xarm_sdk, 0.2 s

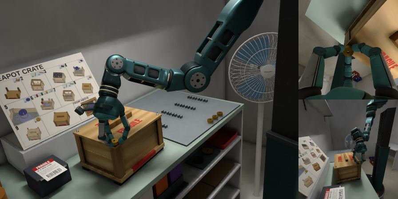R 236 480 177, 0 0 -100, 50 -86 0, 21, tips 0 -18 151, 16 9 151, -17 10 151. Base. Camera -505 752 619, 81 -46 -37, -53 -84 -11
arm.set_servo_cartesian([236.3, 480.2, 176.6, 179.9, -0.2, 30.1])
arm.set_gripper_position(120)
arm.move_thumb(0.0, -18.3, 150.8)
arm.move_index(16.2, 9.3, 151.4)
arm.move_middle(-16.6, 9.6, 151.4)
base.move(0.0, 0.0, 0.0)

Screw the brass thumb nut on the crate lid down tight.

arm.set_servo_cartesian([236.0, 479.4, 177.5, 179.9, -0.2, 24.1])
arm.set_gripper_position(34)
arm.move_thumb(0.0, 6.7, 135.8)
arm.move_index(-15.8, -9.6, 126.5)
arm.move_middle(15.9, -9.1, 126.1)
base.move(0.1, 0.0, 0.0)
